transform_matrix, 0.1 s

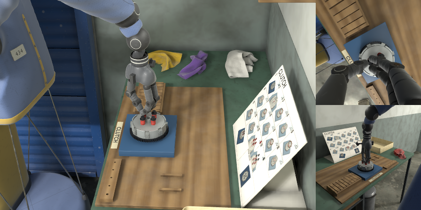R 629 -83 929, 0 0 -100, 94 -34 0, 0, tips 0 -11 177, 15 10 178, -15 12 179. Base. Camera 1049 -1318 1805, -23 80 -56, 96 26 -3
matrix: 0.344 0.939 0.002 0.629 0.939 -0.344 0.003 -0.083 0.004 0.001 -1.000 0.929; gripper: 0.000; thumb: 0.000 -0.011 0.177; index: 0.015 0.010 0.178; middle: -0.015 0.012 0.179
base: 0.000 0.000 0.000

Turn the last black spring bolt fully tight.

matrix: 0.417 0.909 0.002 0.629 0.909 -0.417 0.004 -0.082 0.004 0.000 -1.000 0.928; thumb: 0.000 -0.005 0.173; index: 0.015 0.005 0.176; middle: -0.015 0.006 0.176
